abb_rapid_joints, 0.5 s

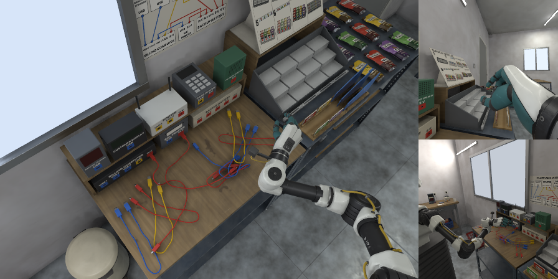R joints 0 54 99 -43 -99 121, 364 -647 1087, 31 -86 -40, -48 -50 72, 14, tips 15 26 124, 15 68 126, 7 43 74, -10 40 66, -22 39 59. Torso joints 332. Base. Camera 429 20 1967, 14 -49 -86, -94 -35 5
MoveAbsJ [-0.3,53.8,99.2,-43.3,-99.3,121.4], vmax, fine, tool0;
g_MoveTo 14.1;
Set_thumb [15.0,26.4,124.2];
Set_index [15.1,67.9,125.6];
Set_middle [6.6,43.0,74.0];
Set_ring [-9.9,40.0,66.0];
Set_little [-21.6,39.5,59.1];
Set_torso [331.9];
Set_base [0.0,0.0,0.0];

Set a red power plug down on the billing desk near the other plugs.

MoveAbsJ [-0.3,53.9,99.5,-43.4,-99.5,121.3], vmax, fine, tool0;
g_MoveTo 14.0;
Set_thumb [14.7,25.7,124.2];
Set_index [14.9,67.6,125.6];
Set_middle [5.7,43.2,73.7];
Set_little [-21.4,39.5,58.5];
Set_base [-5.9,12.0,0.0];
